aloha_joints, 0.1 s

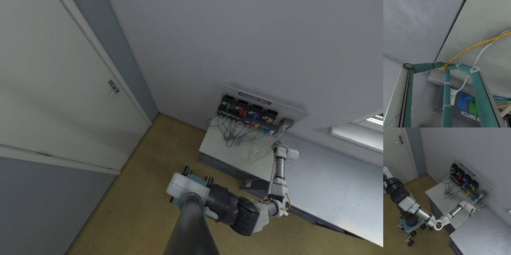R joints 22 45 -22 76 44 -52 -82, 680 -535 797, 57 -1 -82, 3 100 0, 4, tips 0 -17 197, 2 3 199, -4 2 200. Torso joints 438. Base. Camera 36 14 1941, 38 18 -91, 41 -91 -1
[0.384, 0.794, -0.387, 1.332, 0.765, -0.901, -1.423, 0.02, 0.000, -0.017, 0.197, 0.002, 0.003, 0.199, -0.004, 0.002, 0.200, 0.438, 0.000, 0.000, 0.000]

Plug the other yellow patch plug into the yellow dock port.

[0.331, 0.848, -0.352, 1.432, 0.779, -0.937, -1.385, 0.33, 0.000, 0.014, 0.184, -0.039, -0.023, 0.170, 0.039, -0.022, 0.171, 0.438, 0.000, 0.000, -0.001]
